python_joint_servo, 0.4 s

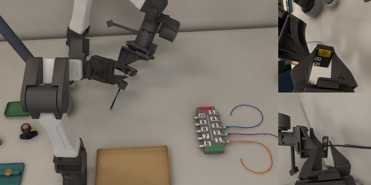R joints 80 -8 139 1 122 -78, 243 21 116, 63 54 -56, -27 -52 -81, 28. L joints 30 19 99 77 54 -3, 230 87 101, -47 -41 -78, 32 74 -59, 49. Camera 226 -893 931, 4 71 -71, 99 -11 -4
right.servo_j([1.402, -0.147, 2.425, 0.014, 2.131, -1.355])
right.gripper.move(0.028)
left.servo_j([0.526, 0.324, 1.723, 1.346, 0.937, -0.054])
left.gripper.move(0.049)

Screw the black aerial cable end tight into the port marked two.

right.servo_j([1.401, -0.156, 2.691, -0.424, 2.138, -1.890])
right.gripper.move(0.025)
left.gripper.move(0.039)
